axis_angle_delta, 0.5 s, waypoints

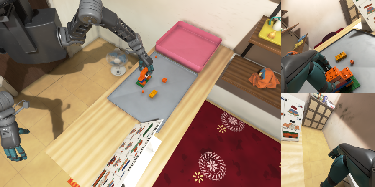R 636 10 1011, 0 0 -100, 100 0 0, 96, tips 15 -12 123, 21 106 124, 4 106 125, -13 107 122. L 207 663 898, 2 0 -100, -72 -69 -2, 43, tips 15 -17 124, 23 -75 125, 6 -76 125, -10 -41 64. Base. Camera 950 424 1781, -53 16 -83, 21 98 5

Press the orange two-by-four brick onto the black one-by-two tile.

right position: 0.0 0.1 0.0
left position: 0.0 0.0 2.1; rotation: 0.81 0.53 0.25 0.5; gripper: 4.2; thumb: 0.0 0.0 0.0; index: 0.0 0.0 0.0; middle: 0.0 0.0 0.0; ring: 0.0 0.1 0.1
